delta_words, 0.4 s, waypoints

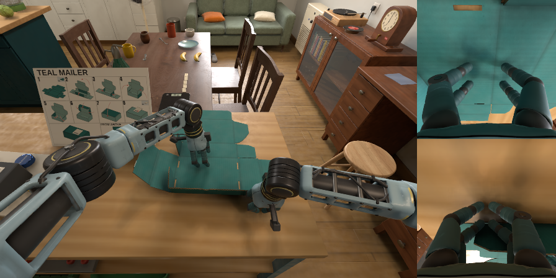R 160 572 259, 0 98 18, -100 0 -1, 6, tips 19 -11 131, 19 11 131, -19 11 131, -19 -11 131. L -21 574 444, 19 98 -1, 4 0 100, 47, tips 18 32 131, 19 -31 131, -19 -33 131, -19 33 131. Base. Head 0 47. Camera 596, 0 73 68, 100 0 0

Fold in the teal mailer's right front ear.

R right 8 away 51 tipnear 1 ccw 35 tipright 1t500499500i500499500m500501500r500500501 L right 1 down 13 near 1 tipright 1 open 3t499499500i500496502m500500500r500500500 B500500500
